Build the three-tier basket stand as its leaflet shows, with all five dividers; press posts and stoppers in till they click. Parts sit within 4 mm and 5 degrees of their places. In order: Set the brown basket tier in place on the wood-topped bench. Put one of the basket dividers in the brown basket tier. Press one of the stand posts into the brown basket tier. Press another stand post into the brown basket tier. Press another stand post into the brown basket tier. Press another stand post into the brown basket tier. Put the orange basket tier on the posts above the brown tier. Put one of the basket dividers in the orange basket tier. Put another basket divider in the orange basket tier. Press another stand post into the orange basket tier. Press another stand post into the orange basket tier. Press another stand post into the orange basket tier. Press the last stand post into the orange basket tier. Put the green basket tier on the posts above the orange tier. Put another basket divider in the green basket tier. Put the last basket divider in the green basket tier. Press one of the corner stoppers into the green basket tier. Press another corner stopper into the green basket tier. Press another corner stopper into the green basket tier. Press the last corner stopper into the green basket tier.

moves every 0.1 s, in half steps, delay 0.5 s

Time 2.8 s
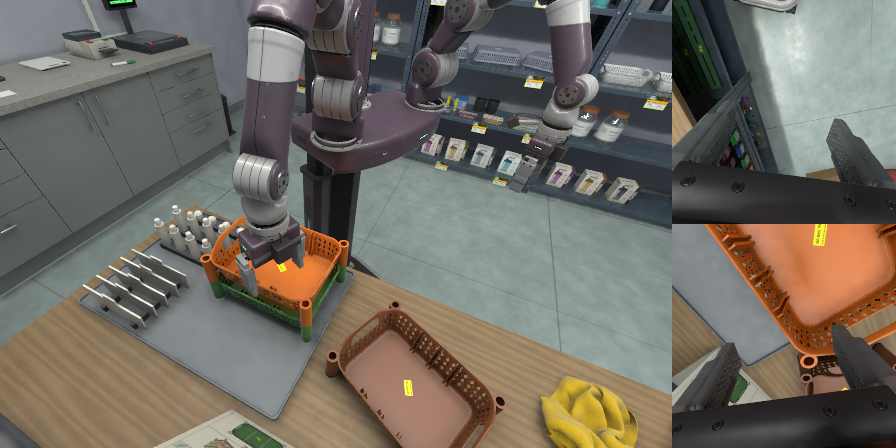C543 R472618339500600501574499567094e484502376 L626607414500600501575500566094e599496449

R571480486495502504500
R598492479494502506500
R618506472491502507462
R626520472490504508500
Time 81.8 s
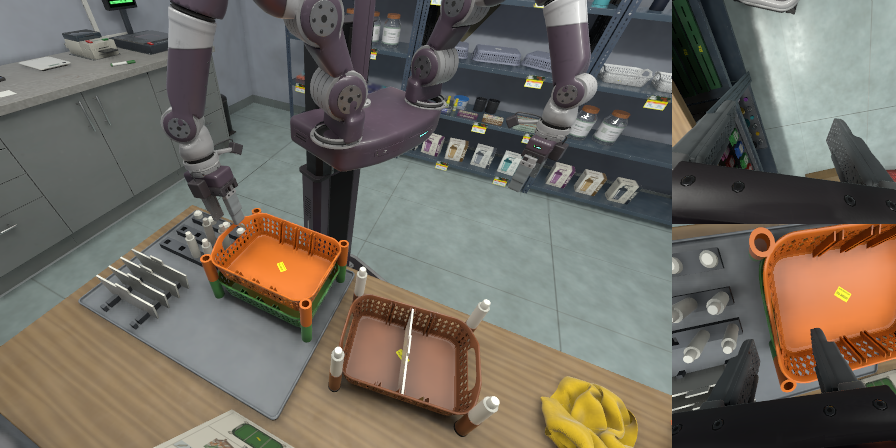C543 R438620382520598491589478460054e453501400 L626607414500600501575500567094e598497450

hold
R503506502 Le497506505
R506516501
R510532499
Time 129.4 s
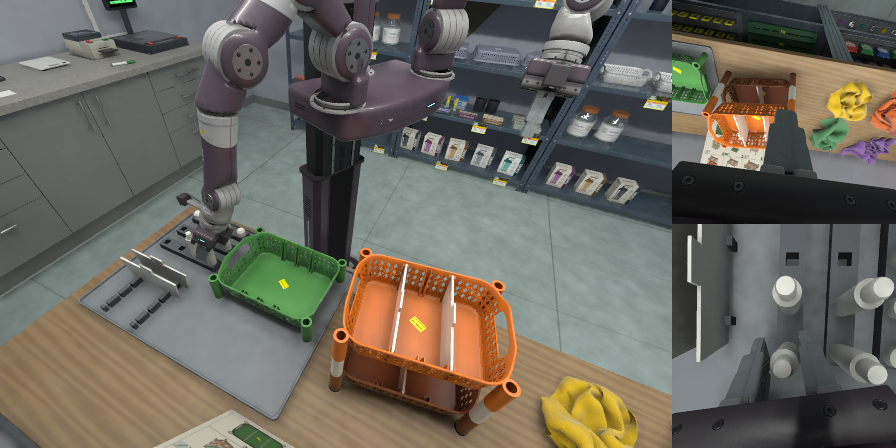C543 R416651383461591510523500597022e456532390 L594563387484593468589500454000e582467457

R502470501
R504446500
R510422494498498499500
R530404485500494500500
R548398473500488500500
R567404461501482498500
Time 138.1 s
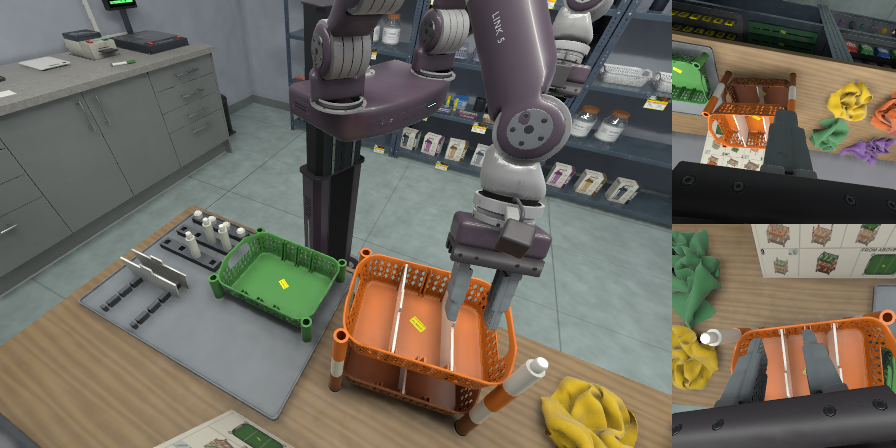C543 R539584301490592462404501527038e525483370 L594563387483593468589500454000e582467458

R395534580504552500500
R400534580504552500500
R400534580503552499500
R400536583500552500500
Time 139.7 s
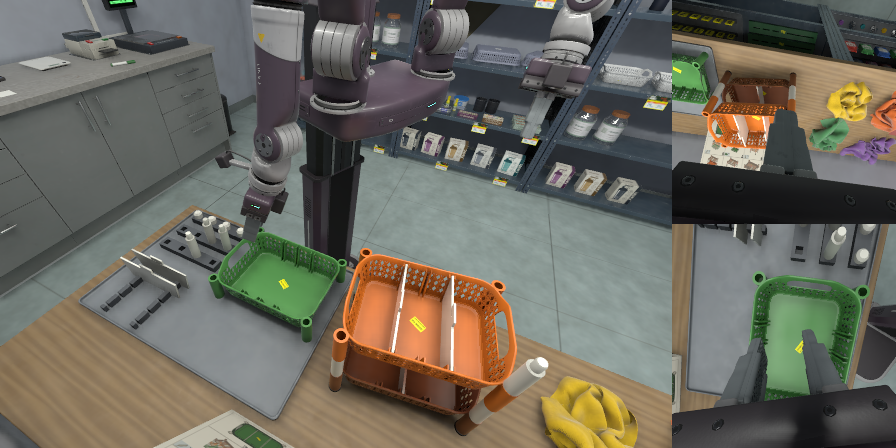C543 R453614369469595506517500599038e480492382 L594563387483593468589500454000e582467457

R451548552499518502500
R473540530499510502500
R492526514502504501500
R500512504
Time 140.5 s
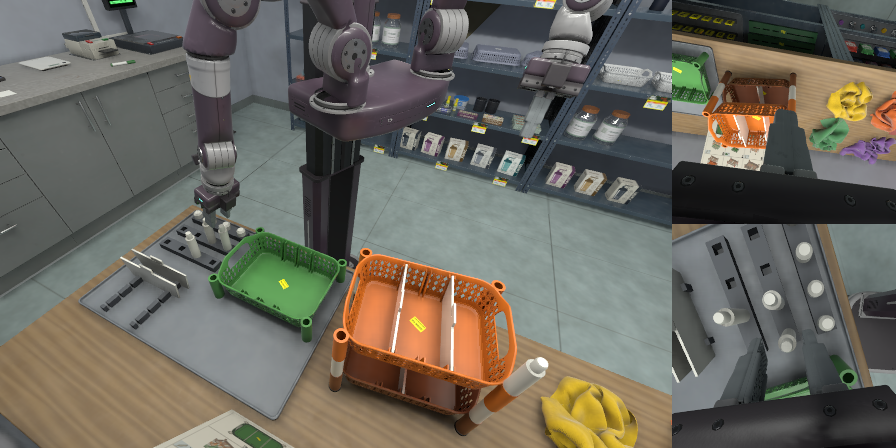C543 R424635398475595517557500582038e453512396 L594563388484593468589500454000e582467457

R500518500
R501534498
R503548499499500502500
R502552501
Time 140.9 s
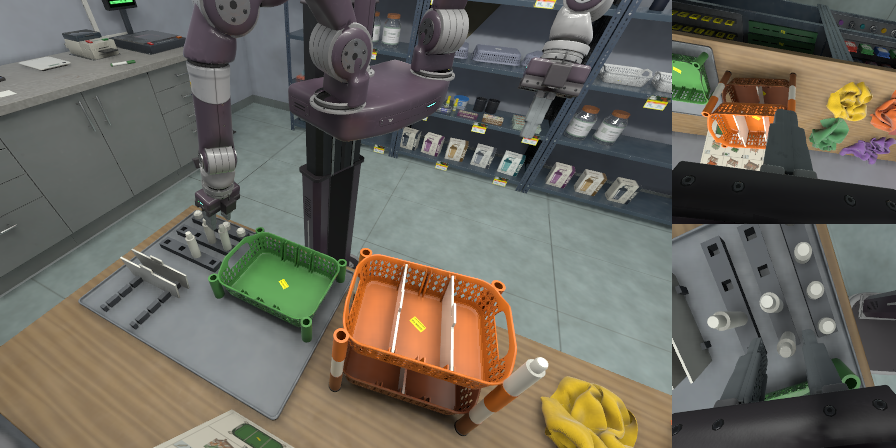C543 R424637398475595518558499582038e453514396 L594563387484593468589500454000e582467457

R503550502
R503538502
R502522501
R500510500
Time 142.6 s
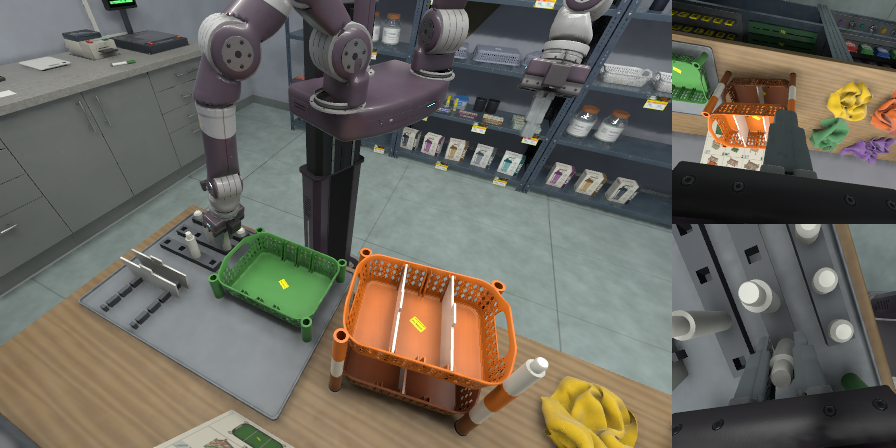C543 R424653398475595518558500582022e452531395 L594563387484593468589500454000e582467457

R548394458501488498500
R566402443501482498500
R578416434501478498500
R587428431501472498500
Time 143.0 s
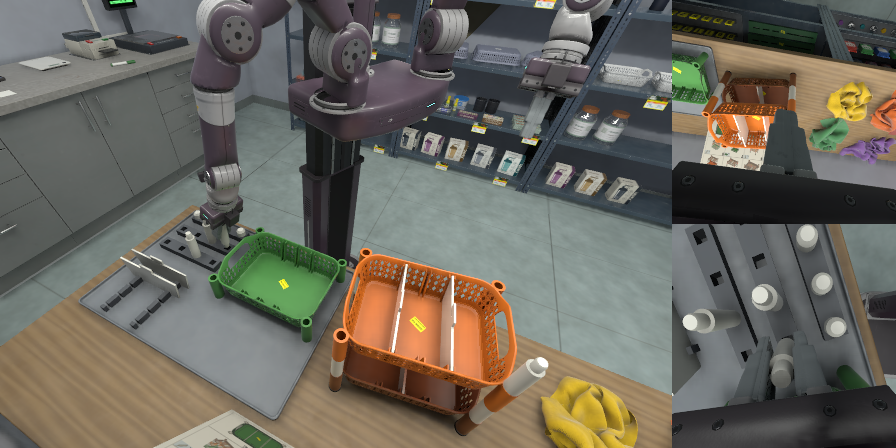C543 R424644397474595518558500582022e453524396 L594563387484593468589500454000e582467457

R594434430500468496500
R600442429500466496500
R606448430499462497500
R609452432499460497500
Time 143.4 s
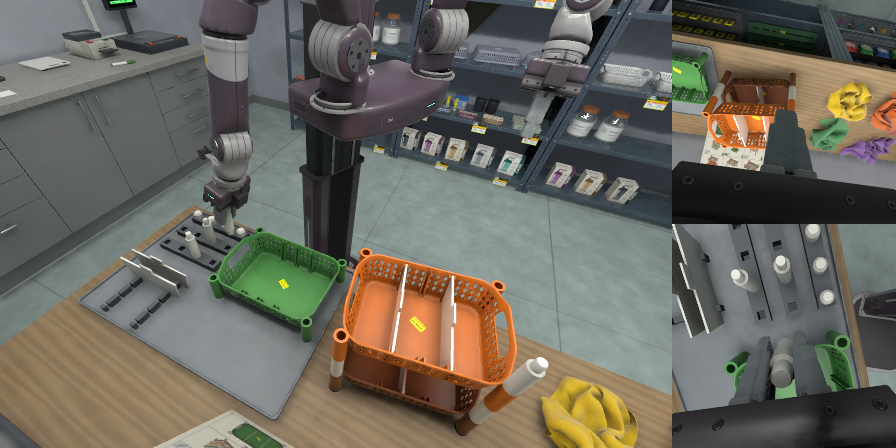C543 R435622387471595515548501588022e463503392 L594563387484593468589500454000e582467457

R610456435499458497500
R615460438501456498500
R620464443501454498500
R622466446500452496500
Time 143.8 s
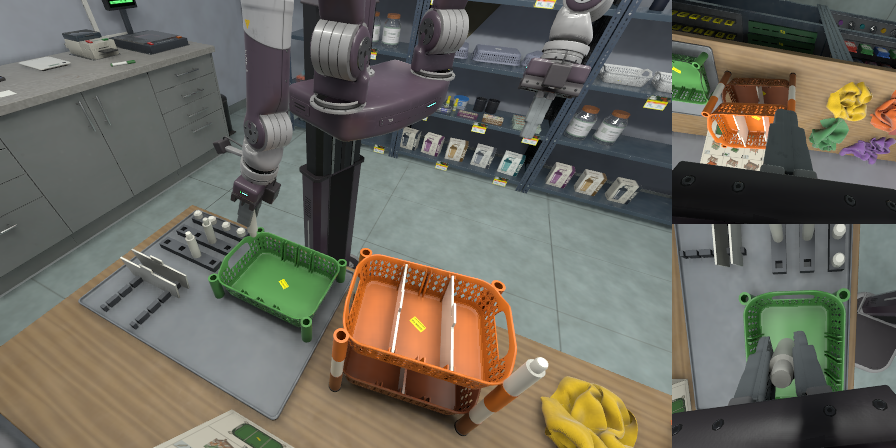C543 R455608371469595508525500597022e479488385 L594563387484593468589500454000e582467457

R624468450500452496500
R627470454501452498500
R627472458501454498500
R630474465499454497500
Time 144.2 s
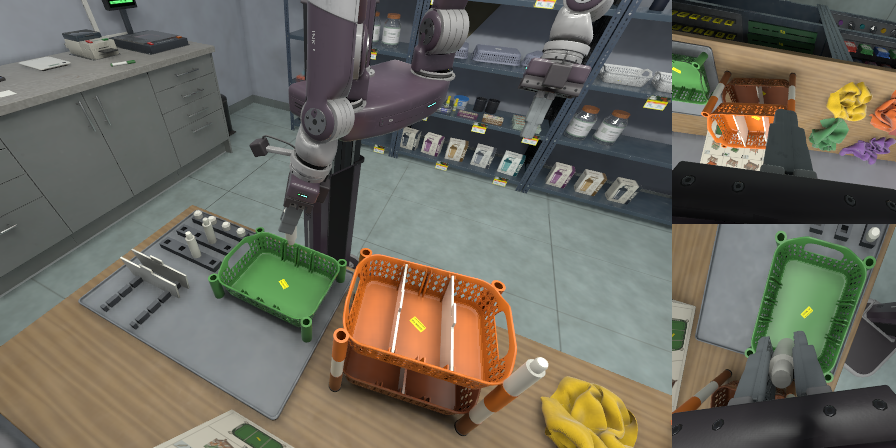C543 R479599356467595498494500600022e497480382 L594563387484593468589500454000e582467457

R632476469499454497500
R634478474501454498500
R636480478501456498500
R636484482499458497500
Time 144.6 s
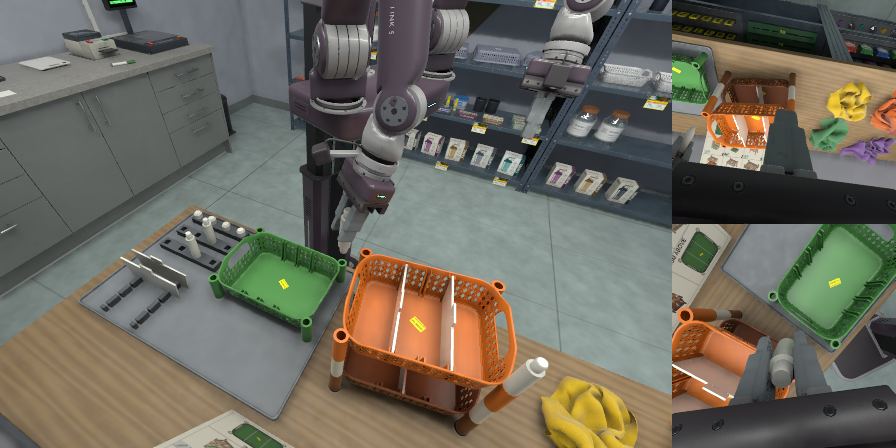C543 R509592344471595486456499590022e515475382 L594563387484593468589500454000e582467457

R637488488499460497500
R636498494499464497500
R634510497499468497500
R611528500501476498500
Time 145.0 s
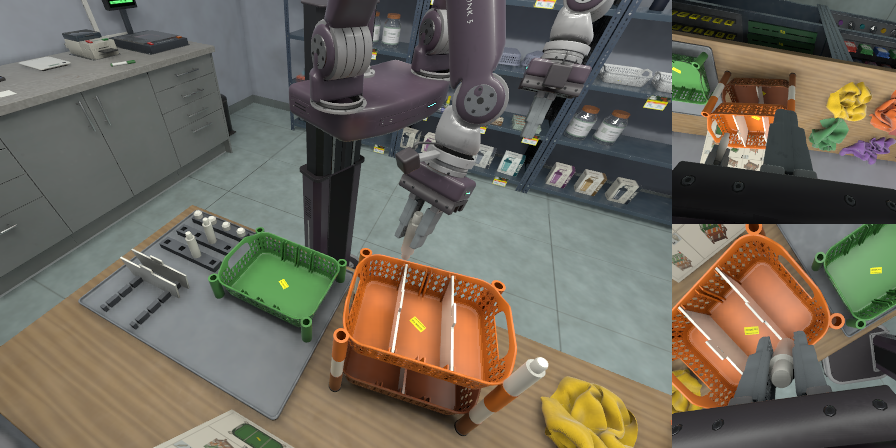C543 R534588338476595479431499573022e525475383 L594563387484593468589500454000e582467457

R582542502501482498500
R545542503499490497500
R517532503
R501514503499498497500
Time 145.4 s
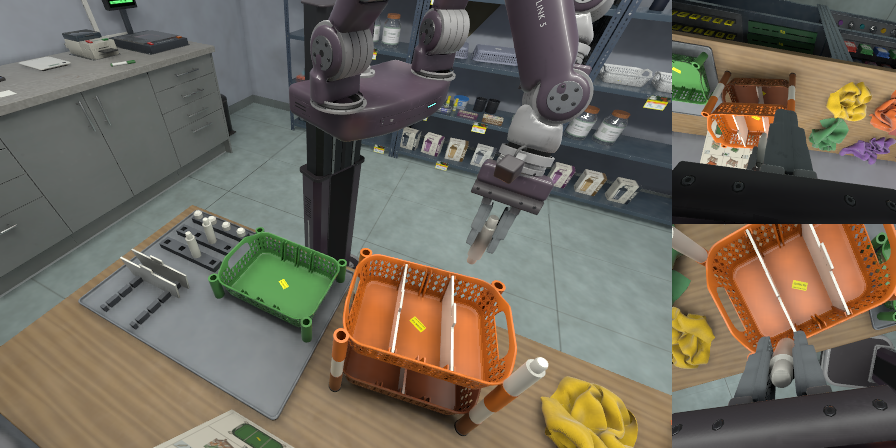C543 R563587334483595473414499551022e538480384 L594563387484593468589500454000e582467457

R498504503
hold
hold
R500498500
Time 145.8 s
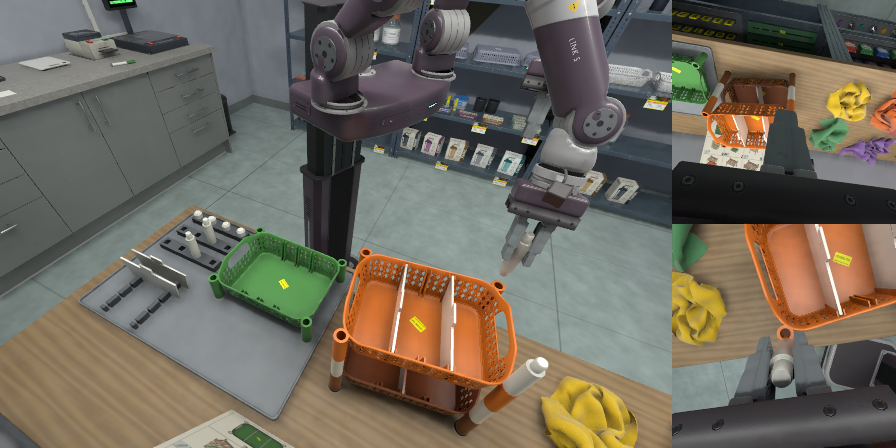C543 R578595334487595472409499542022e548490382 L594563387484593468589500454000e582467458

R498500496
R494502494
R494504494
R495504492
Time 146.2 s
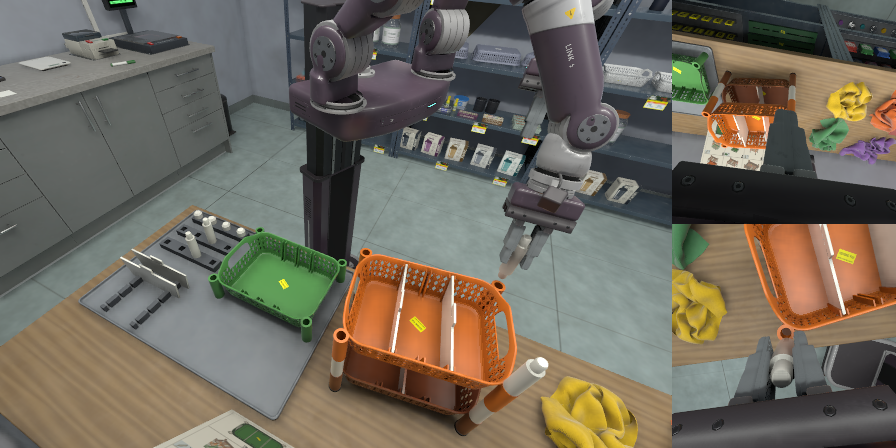C543 R578596334488595472409500541022e549491382 L594563387484593468589500454000e582467458

R497504494
R497504494
R498506496
R497508501
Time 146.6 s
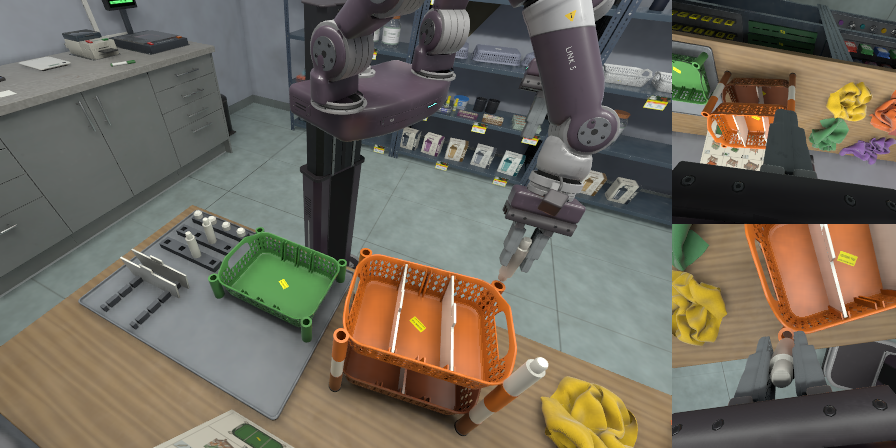C543 R577597333488595472409500541022e549491381 L594563387483593468589500454000e582467458

R498510503
R498510503502500501500
R499508502
R499510502500500500500
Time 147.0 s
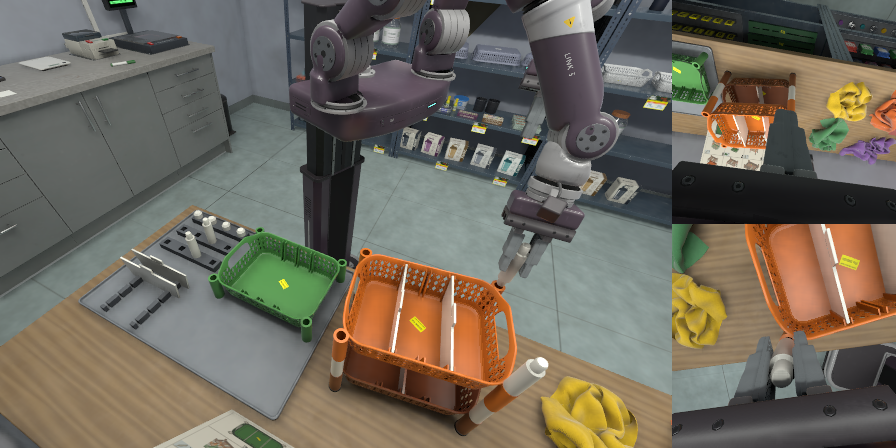C543 R577598331488595472409500541022e549493380 L594563387483593468589500454000e582467458

R499510502
R499508502
R499508502
R499508502
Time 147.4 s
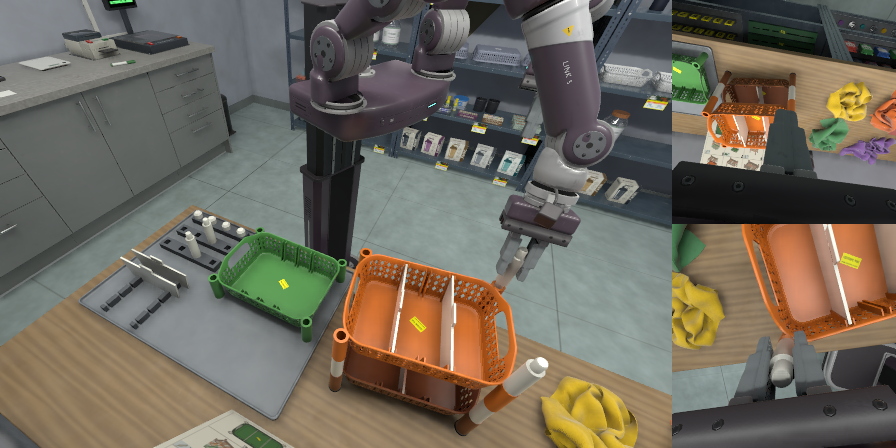C543 R577601331487595473409499541022e549494379 L594563387484593468589500454000e582467458

R499510502
R499514502
R499518502 L500500500
R499524502
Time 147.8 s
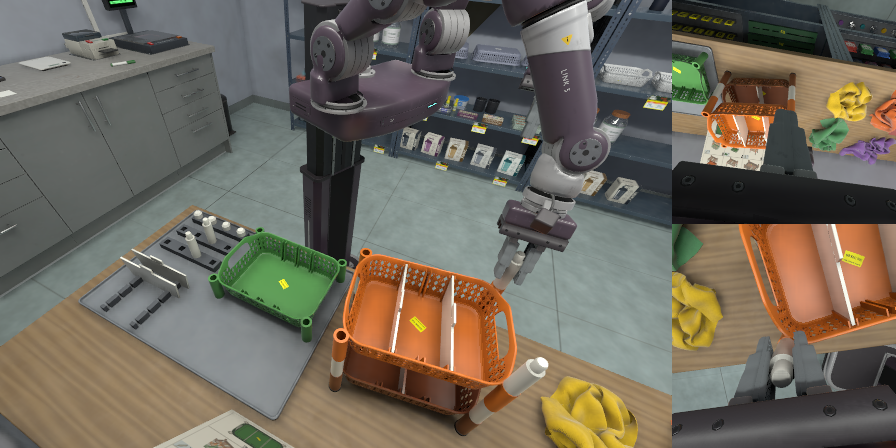C543 R577603331487595472409499541022e550496379 L594563387483593468589500454000e582467458

R500526500
R500500500
hold
hold
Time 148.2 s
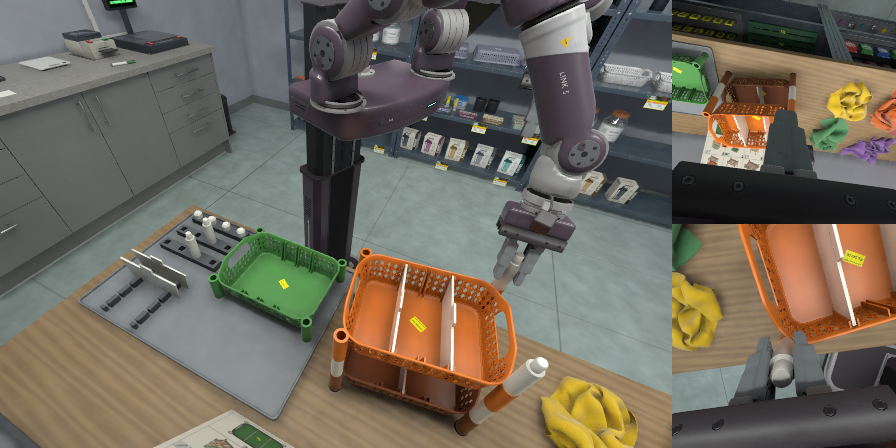C543 R577604331487595472409499541022e551497378 L594563388484593468589500454000e582467457

hold
hold
hold
R497500501500500500516
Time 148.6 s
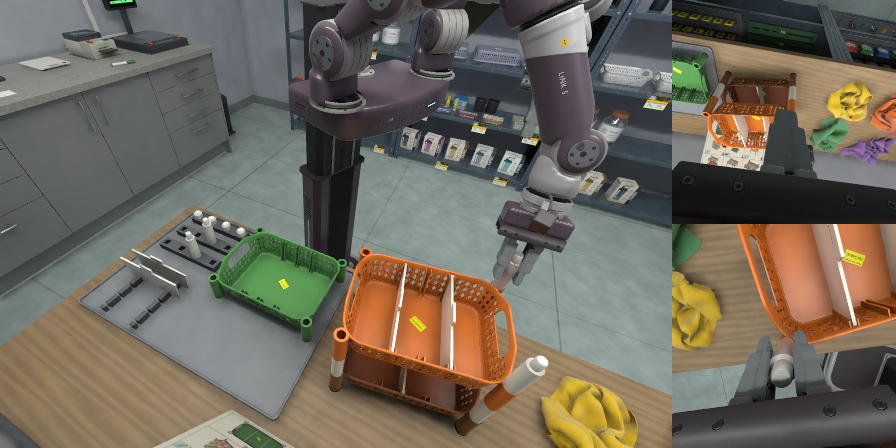C543 R577604331487595473409499541022e551497378 L594564388484593468589500454000e582467457

hold
hold
hold
R498492503
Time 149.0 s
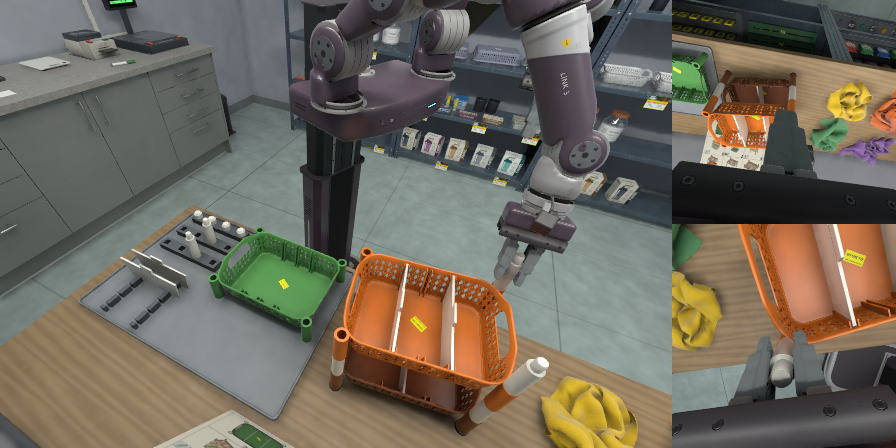C543 R577604331487595473409499541022e550497378 L594563387484593468589500454000e582467457

R498480503
R498460503
R499434502
R483418506500502500500
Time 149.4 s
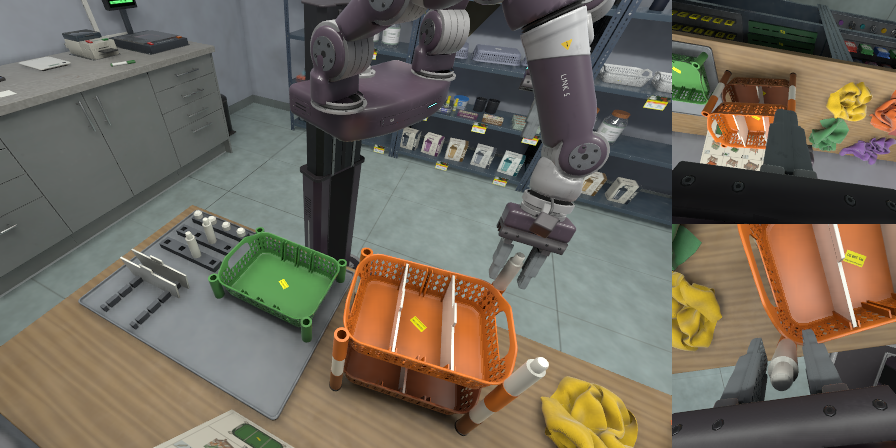C543 R577604331487595473409499541038e550497378 L594563387483593468589500454000e582467457

R447418511499510502500
R415438515500518500500
R388472520500524500500
R372500525502530501500
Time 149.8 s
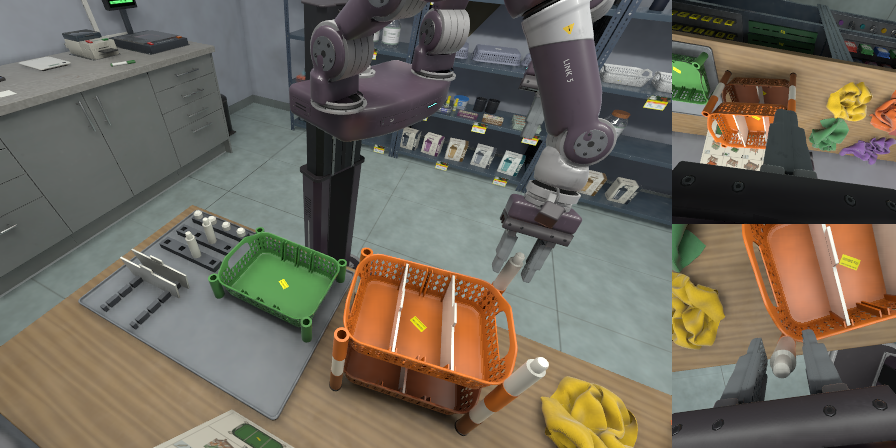C543 R577598331487595473409500541038e549494379 L594563387483593468589500454000e582467458

R366512526502534501500
R368518527501534503500
R371524531501536503500
R372526532499538502500
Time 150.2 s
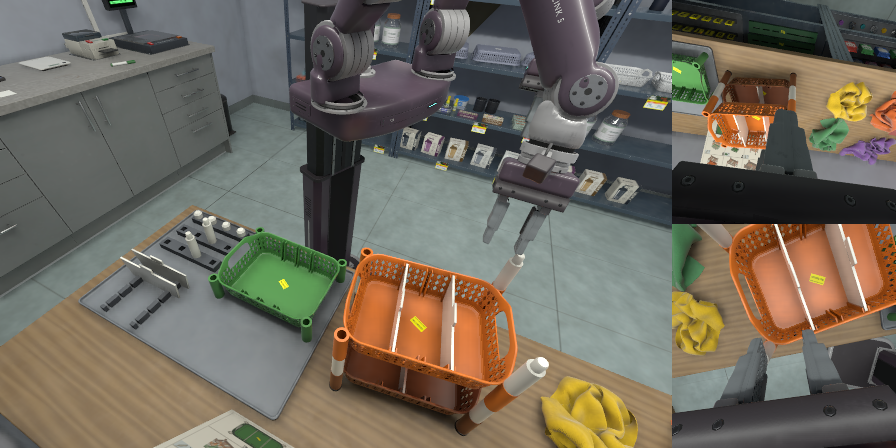C543 R564583333486595473413501549038e540481384 L594563387483593468589500454000e582467458

R370528535499540502500
R371530538501540503500
R371532538501540503500
R374532540499542502500
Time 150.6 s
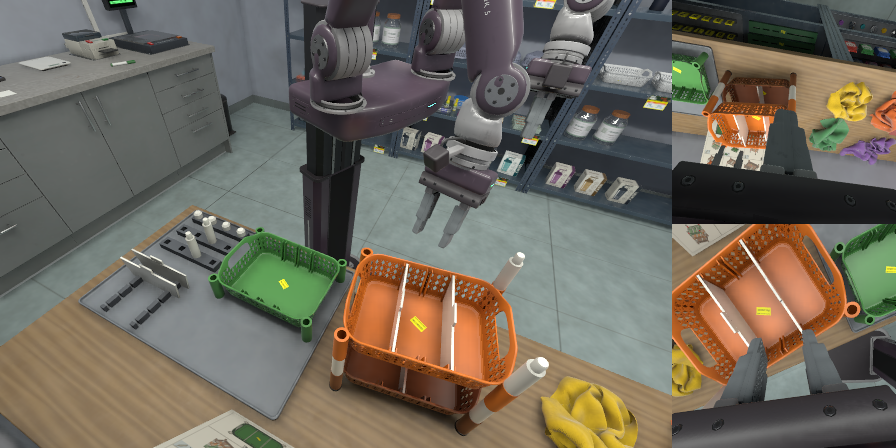C543 R533587340479595479430500571038e524474385 L594563387483593468589500454000e582467457

R375534543499542502500
R375534543501542503500
R379534545501542503500
R378536546499542502500
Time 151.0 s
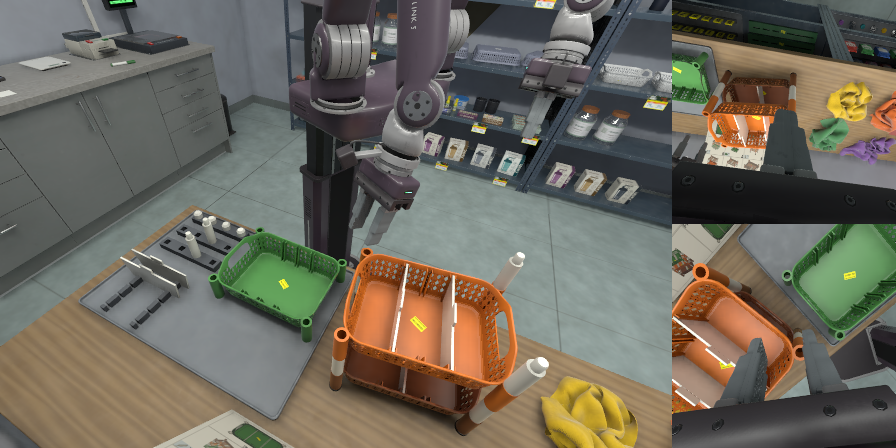C543 R509593346474595485450500587038e516475384 L594563387483593468589500454000e582467457

R379536547499540502500
R380536550501540503500
R382536551501540503500
R382536551501538503500
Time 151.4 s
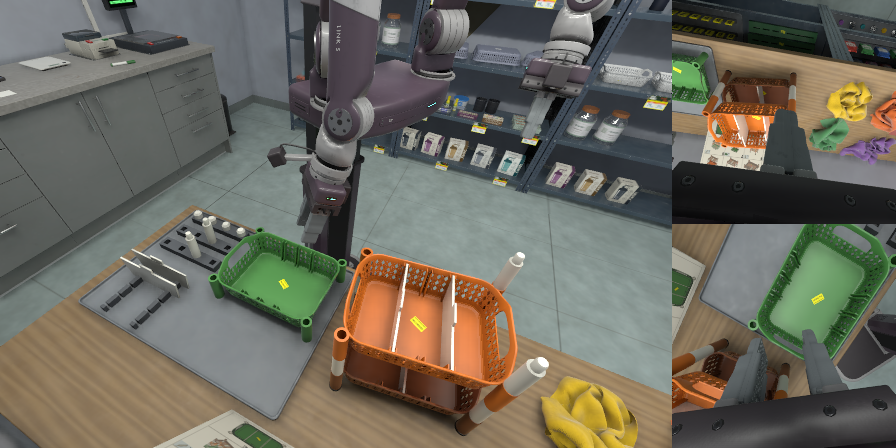C543 R482601355471595494479500598038e502479382 L594563387483593468589500454000e582467457

R385538553501536503500
R384540555500536504500
R386542556498534503500
R389544555499532502500
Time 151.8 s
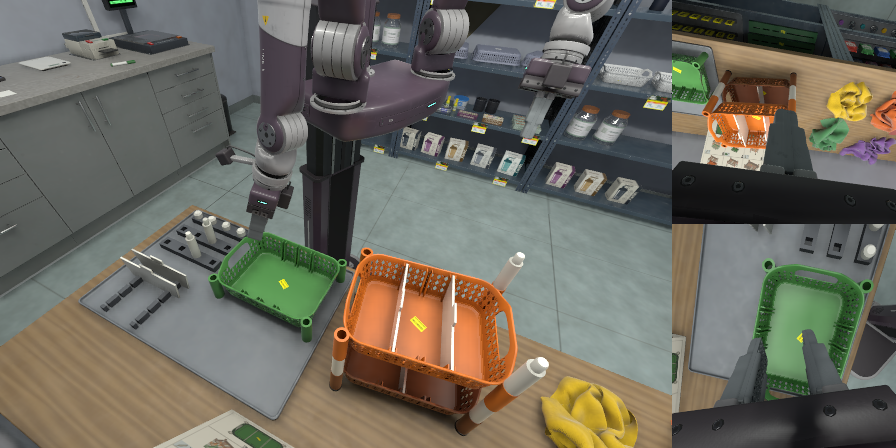C543 R456609365471596503509500600038e484487382 L594563387483593468589500454000e582467457

R391548555501528503500
R401550551501524503500
R419552543501520503500
R445546530501512503500
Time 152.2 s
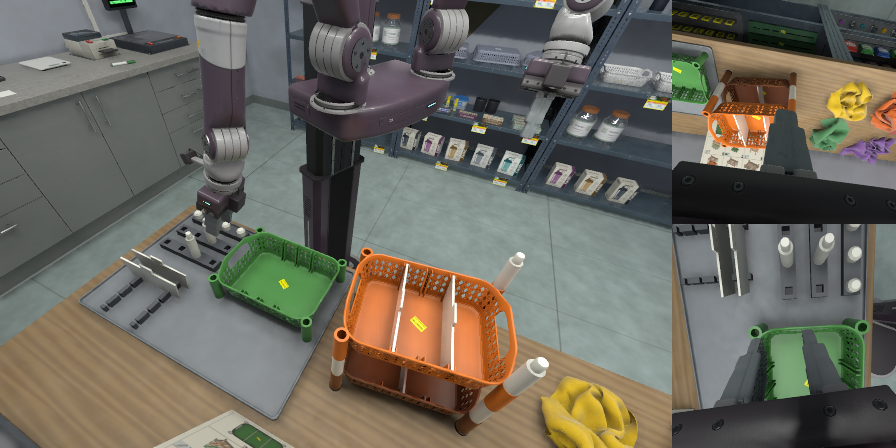C543 R429620377473596511538500592038e460498385 L594563387483593468589500454000e582467457

R471536518500506504500
R490522506
hold
hold
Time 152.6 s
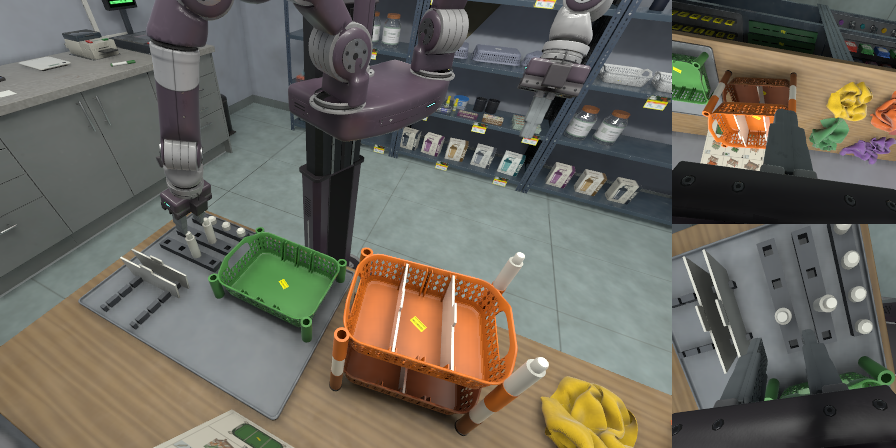C543 R410630386476596516553500585038e446507389 L594563387484593468589500454000e582467457

R501500503500500500500
R501500503
hold
R502502501
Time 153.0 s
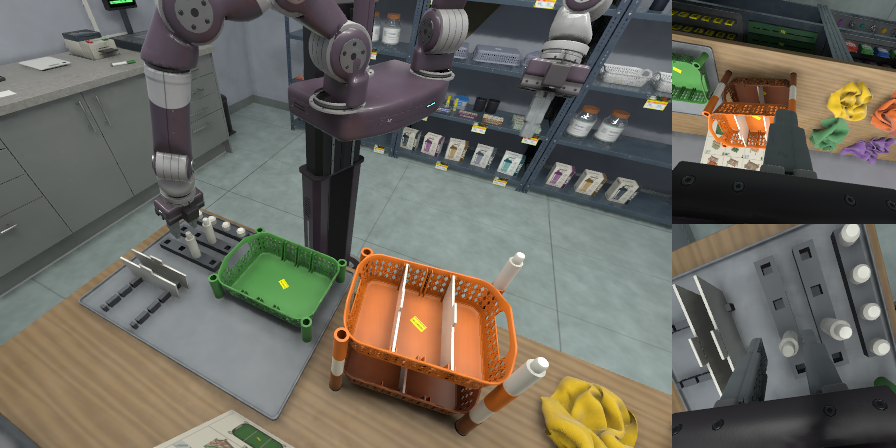C543 R404637389475595517557500582038e440516391 L594563387484593468589500454000e582467457

R503508502
R503522502
R503538502
R503550502
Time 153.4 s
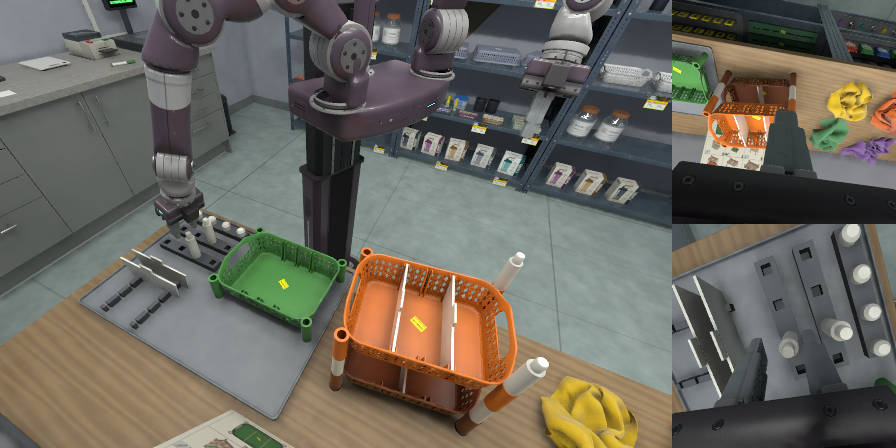C543 R404637389475595517557500582038e440517391 L594563387484593468589500454000e582467457

R502552501
R502544501
R502532501
R502516501
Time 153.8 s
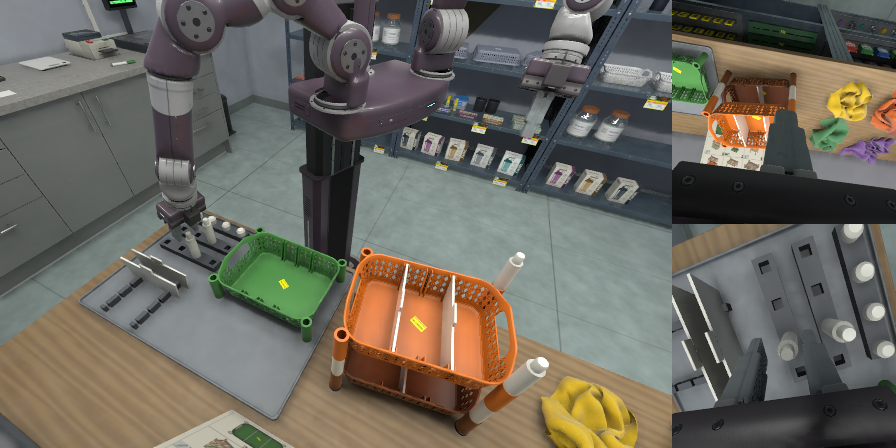C543 R404641390475595517557500582038e440519391 L594563387484593468589500454000e582467457

R502504501
hold
hold
R502498501500500500462
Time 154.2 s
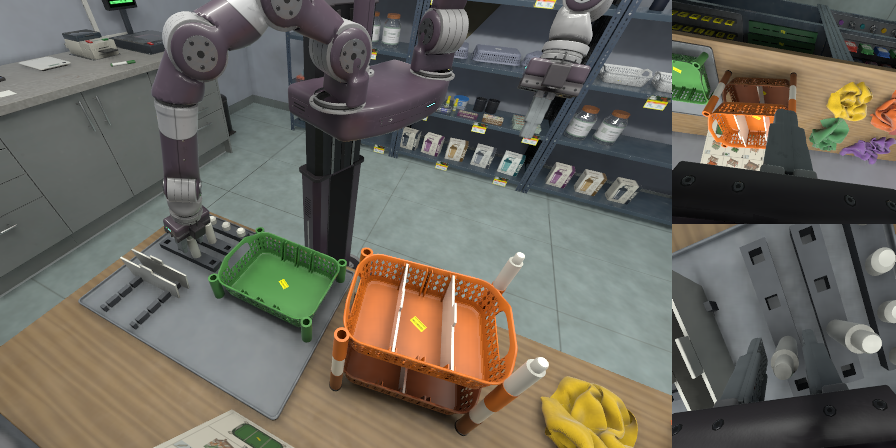C543 R404652390475595517557500582038e439530391 L594563387484593468589500454000e582467457

hold
hold
hold
hold
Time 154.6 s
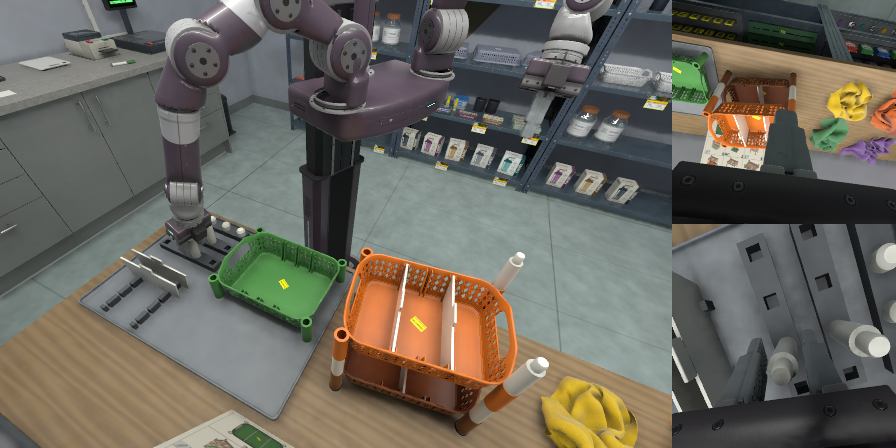C543 R404653390475595517557500582038e439532391 L594563387484593468589500454000e582467457

hold
R500486500
R503470499
R512448491499498502500
R528432479500496500500
R554424460500490500500
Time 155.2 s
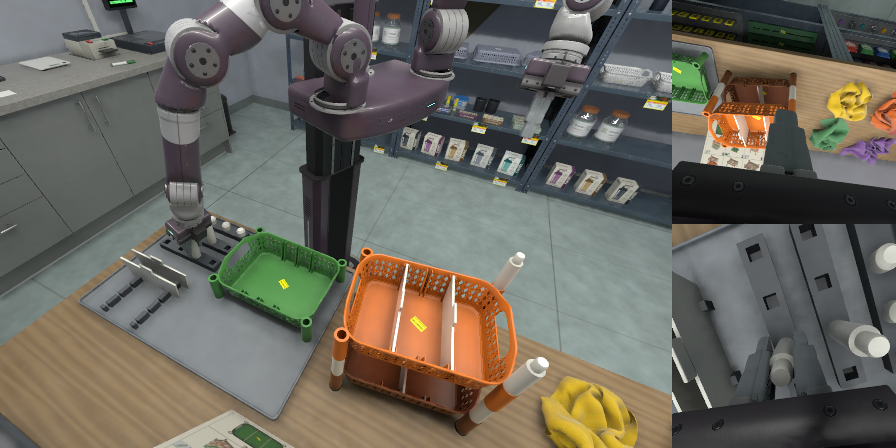C543 R405653390475595517557500582022e439532391 L594563387484593468589500454000e582467457

R575426444500482500500
R585430434501478498500
R592436431499476497500
R593440429499474497500
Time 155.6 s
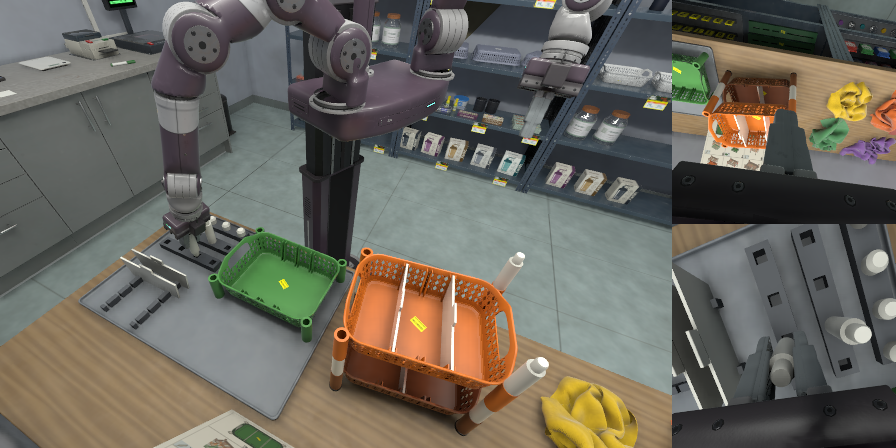C543 R406645388474595517556501583022e441527390 L594563387484593468589500454000e582467457

R594442427501472498500
R593446429501470498500
R596446427499468497500
R596446427499468497500
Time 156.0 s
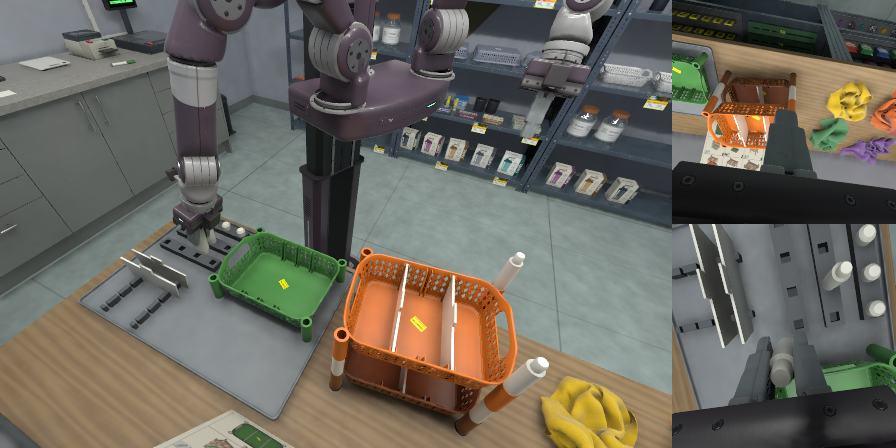C543 R421630375471595513544501590022e453511384 L594563387484593468589500454000e582467457

R594448427499468497500
R594448427499466497500
R595450426501466498500
R596452427501468498500
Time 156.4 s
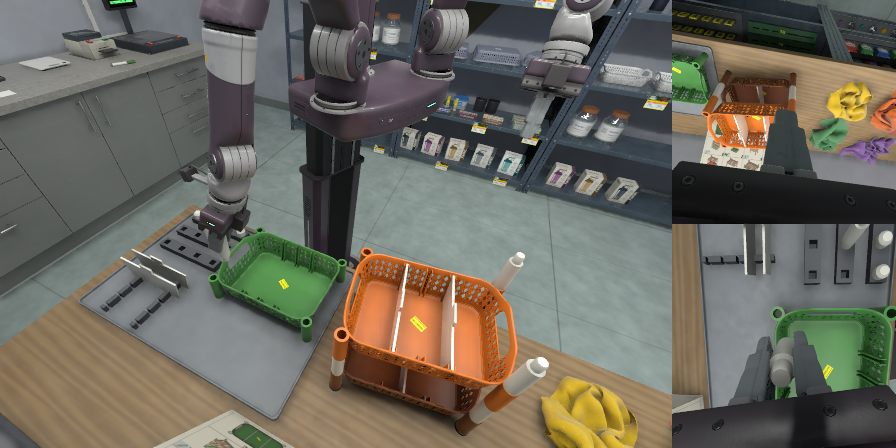C543 R441617359469595507524500597022e469498376 L594563387484593468589500454000e582467457

R596454427499468497500
R597454425499468497500
R597456425499468497500
R599462426501470498500
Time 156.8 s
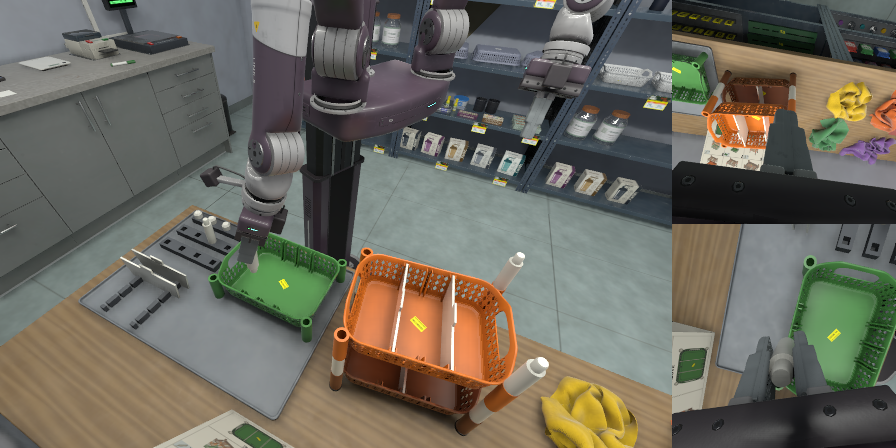C543 R461606343468595499499501600022e485489371 L594563387484593468589500454000e582467457

R599468426500474500500
R588486433498478499500
R570506448499482497500
R542518469
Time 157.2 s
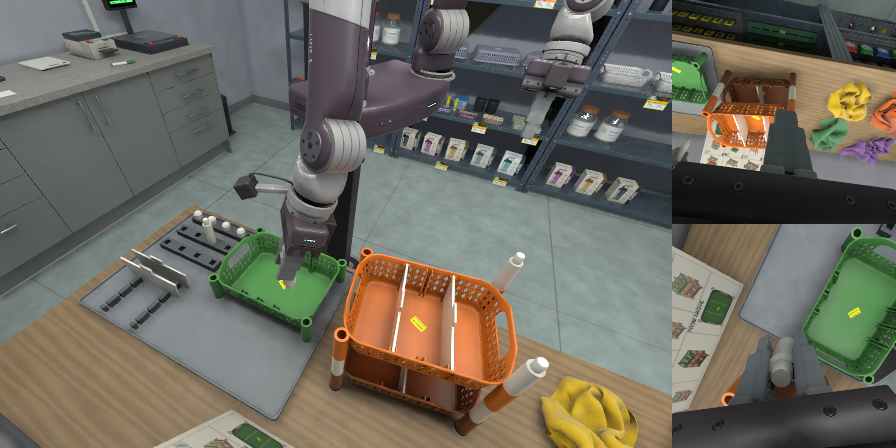C543 R481596326469595492476500597022e498483369 L594563387484593468589500454000e582467457

R518522490498496499500
R504514500
hold
hold
